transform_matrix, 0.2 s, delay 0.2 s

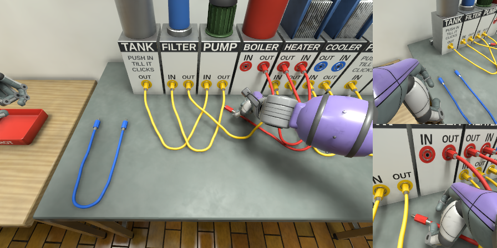R 578 -188 31, 32 43 -85, 80 -60 0, 16, tips 17 25 106, 17 69 107, 6 44 74, -10 41 66. L 421 397 192, -26 -41 -87, -96 18 20, 16, tips 17 -25 107, 17 -69 108, 6 -43 75, -10 -40 66. Base. Head 0 52. Camera 143 0 500, 62 0 -79, 0 -100 0
right matrix: 0.508 0.801 0.317 0.578 0.678 -0.598 0.428 -0.188 0.532 -0.002 -0.847 0.031; gripper: 0.016; thumb: 0.017 0.025 0.106; index: 0.017 0.069 0.107; middle: 0.006 0.044 0.074; ring: -0.010 0.041 0.066
left matrix: -0.072 -0.963 -0.259 0.421 -0.893 0.178 -0.414 0.397 0.445 0.202 -0.872 0.192; gripper: 0.016; thumb: 0.017 -0.025 0.107; index: 0.017 -0.069 0.108; middle: 0.006 -0.043 0.075; ring: -0.010 -0.040 0.066
base: 0.000 0.000 0.000
head: 0.000 0.906

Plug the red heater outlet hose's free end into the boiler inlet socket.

right matrix: 0.507 0.802 0.316 0.595 0.679 -0.597 0.427 -0.168 0.531 -0.002 -0.847 0.009
left matrix: -0.072 -0.963 -0.259 0.421 -0.892 0.178 -0.415 0.397 0.445 0.202 -0.872 0.192; index: 0.016 -0.069 0.108
head: 0.002 0.906
